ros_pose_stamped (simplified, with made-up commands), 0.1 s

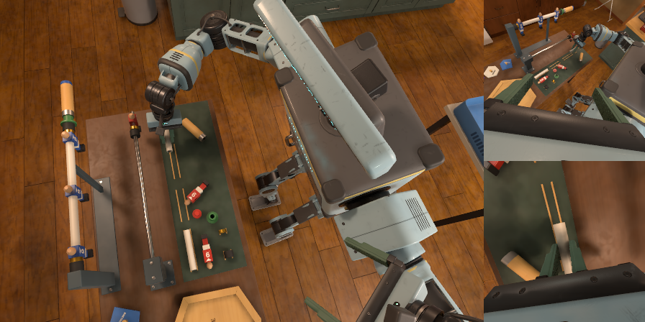R 471 -267 63, 8 25 -96, 99 -8 7, 20. L 253 292 556, 37 -65 -66, -83 -55 8, 110. Base. Camera 445 239 1075, -19 -32 -93, -95 31 9
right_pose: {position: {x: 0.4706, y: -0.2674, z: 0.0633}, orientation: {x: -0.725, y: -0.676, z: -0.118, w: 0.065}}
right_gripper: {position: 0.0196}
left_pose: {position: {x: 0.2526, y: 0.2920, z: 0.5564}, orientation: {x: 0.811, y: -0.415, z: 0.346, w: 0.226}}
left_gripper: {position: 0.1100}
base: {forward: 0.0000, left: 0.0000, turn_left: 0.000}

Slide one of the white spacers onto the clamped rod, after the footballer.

right_pose: {position: {x: 0.4868, y: -0.3097, z: 0.0865}, orientation: {x: -0.723, y: -0.677, z: -0.129, w: 0.053}}
right_gripper: {position: 0.0001}
left_pose: {position: {x: 0.2526, y: 0.2914, z: 0.5566}, orientation: {x: 0.811, y: -0.415, z: 0.346, w: 0.225}}
base: {forward: -0.0001, left: -0.0002, turn_left: 0.000}
